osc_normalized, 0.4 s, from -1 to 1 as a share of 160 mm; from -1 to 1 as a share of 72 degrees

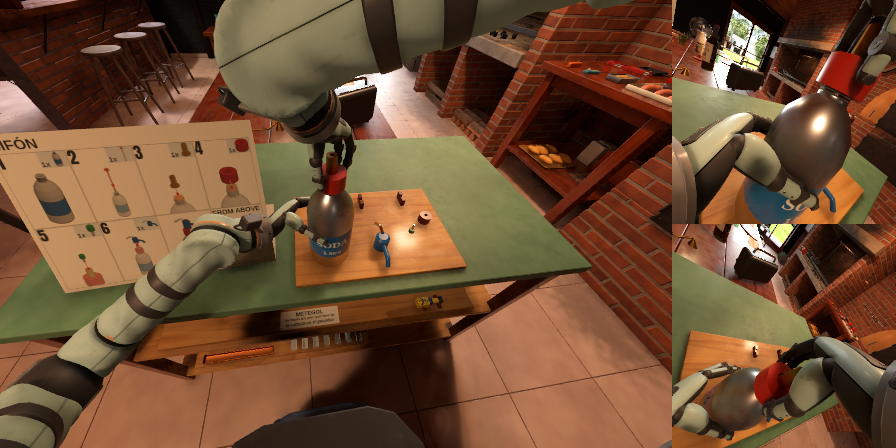R 505 -55 238, 0 -1 -100, 72 -70 1, 46, tips 7 7 104, 21 66 106, 5 67 106. L 504 -46 120, -20 -93 -30, -98 21 -1, 81, tips 13 10 103, 17 -89 104, 3 -88 105. Base. Camera 206 -12 464, 64 -12 -76, -14 -99 4

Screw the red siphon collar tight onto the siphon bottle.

[0.000, 0.000, 0.000, 0.000, 0.000, 0.000, -0.60, 0.015, -0.047, -0.001, -0.006, 0.069, 0.000, 0.001, 0.059, 0.001, -0.002, -0.003, 0.003, 0.000, 0.000, 0.000, -0.77, -0.004, 0.019, 0.000, 0.005, -0.009, -0.001, 0.000, -0.006, 0.000, 0.000, 0.000, 0.000]
